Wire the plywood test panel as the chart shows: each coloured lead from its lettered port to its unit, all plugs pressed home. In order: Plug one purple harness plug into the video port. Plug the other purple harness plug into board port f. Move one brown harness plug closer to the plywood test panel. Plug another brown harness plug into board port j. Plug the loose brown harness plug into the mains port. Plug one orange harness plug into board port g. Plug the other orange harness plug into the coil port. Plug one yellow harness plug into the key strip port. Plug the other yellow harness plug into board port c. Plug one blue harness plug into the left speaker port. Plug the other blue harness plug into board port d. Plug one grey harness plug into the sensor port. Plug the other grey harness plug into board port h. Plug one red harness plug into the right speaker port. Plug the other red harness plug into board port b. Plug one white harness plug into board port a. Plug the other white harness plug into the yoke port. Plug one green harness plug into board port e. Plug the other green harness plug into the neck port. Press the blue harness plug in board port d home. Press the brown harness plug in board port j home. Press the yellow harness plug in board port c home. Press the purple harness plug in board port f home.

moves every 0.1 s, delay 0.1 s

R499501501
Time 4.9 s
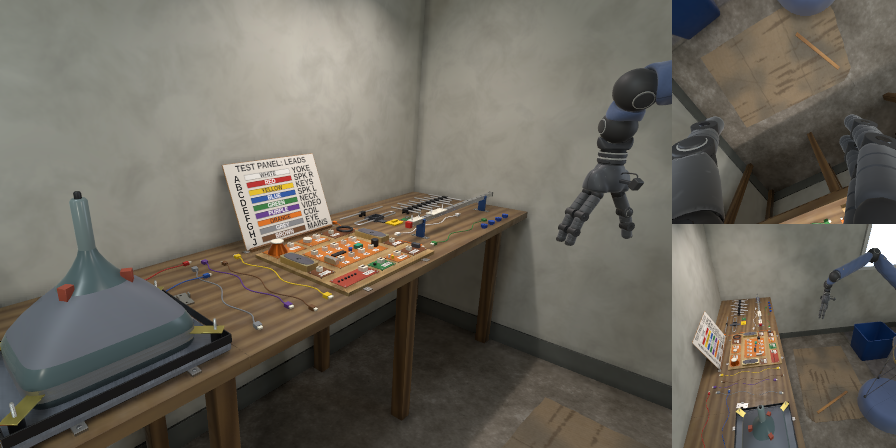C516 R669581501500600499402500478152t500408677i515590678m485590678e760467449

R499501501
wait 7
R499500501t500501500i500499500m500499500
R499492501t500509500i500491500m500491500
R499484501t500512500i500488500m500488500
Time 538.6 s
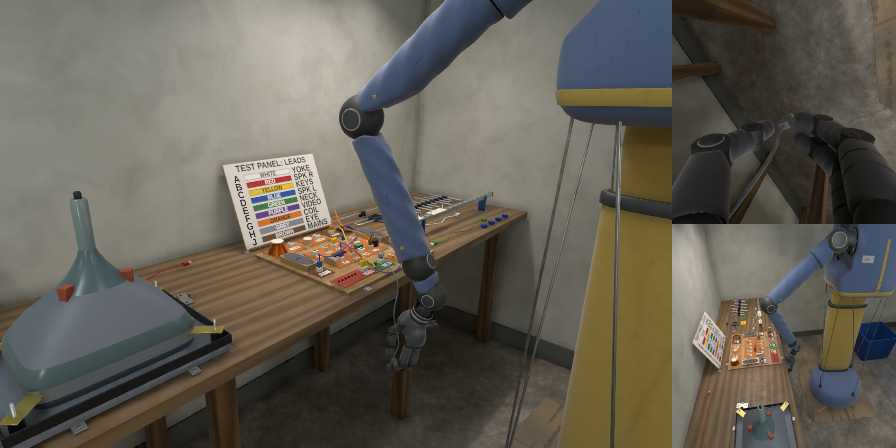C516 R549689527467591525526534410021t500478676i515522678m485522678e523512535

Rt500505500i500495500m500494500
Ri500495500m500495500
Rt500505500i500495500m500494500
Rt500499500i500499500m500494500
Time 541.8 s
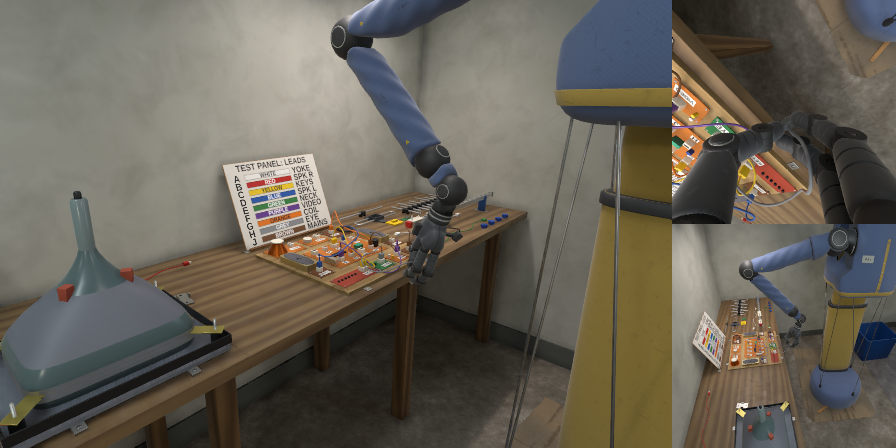C516 R558611522474594522496522402000t500489674i515518679m485499673e519452572

R492456525491525499500
R490461531491527499500t500522488i500475489m500490495
R487465536491528498500
R484469542491529498500
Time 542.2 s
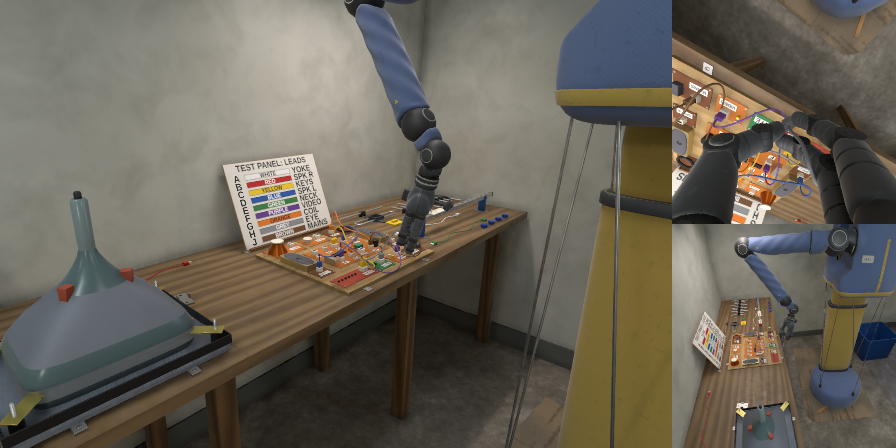C516 R554594534483597518460510409000t500490674i515518679m485499673e530423584

R481473546492530497500
R477480548493532497500
R473487548494532496500
R469497546494531496500
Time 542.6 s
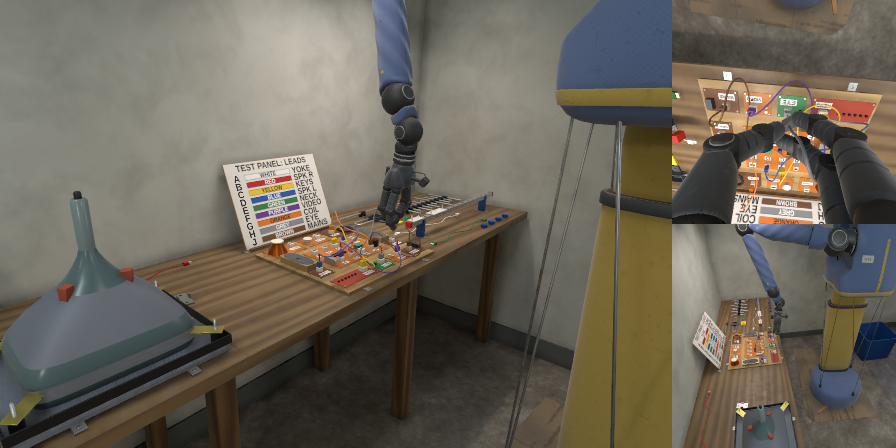C516 R545585553494599513425504435000t500490674i515518679m485499673e543400590

R467506544495530496500
R468516540497525496500
R471522535498519497500
R477526527499511498500
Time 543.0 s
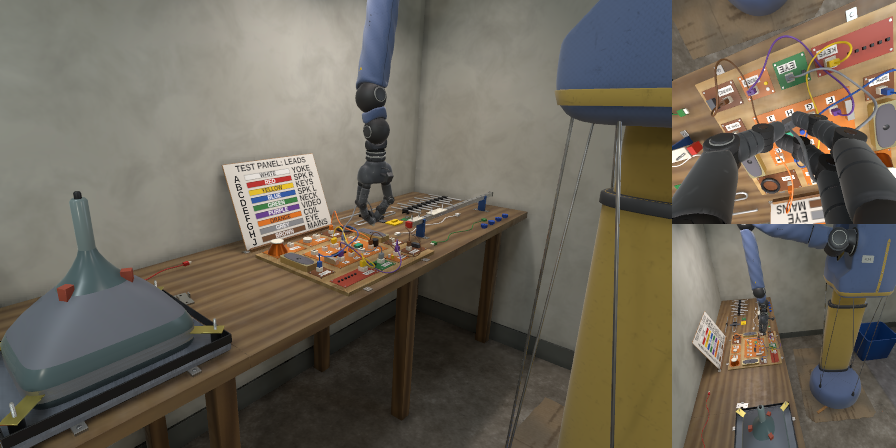C516 R532591570503600507406505466000t500490674i515518679m485499673e543399590

R484526522500505499500
R490521514
R494514509
R498507503
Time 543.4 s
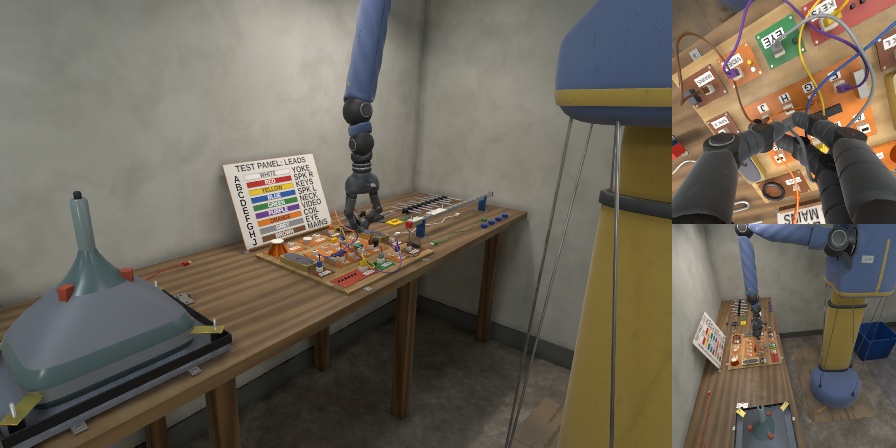C516 R527599577505600507405506470000t500490674i515518679m485499673e539406589

R500503501
hold
hold
hold
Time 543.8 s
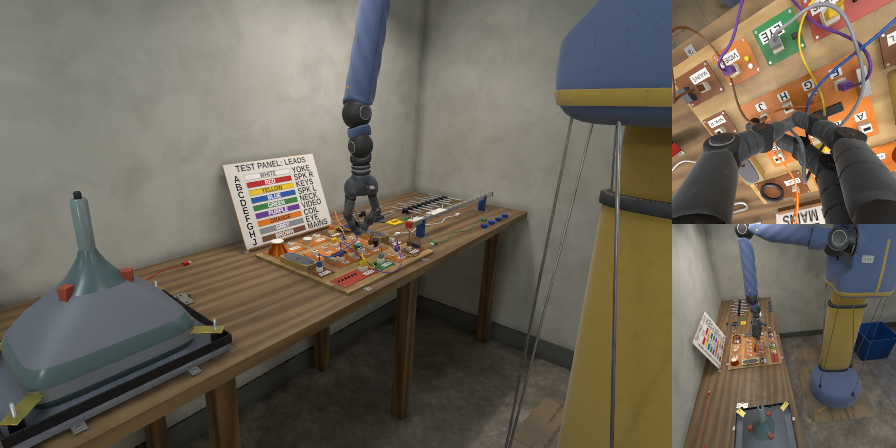C516 R526600578504600507405506470000t500490674i515518679m485499673e538407589

hold
R503507499499503502500
R504514498498506504500
R504520498498507504500
R504522498498507504500
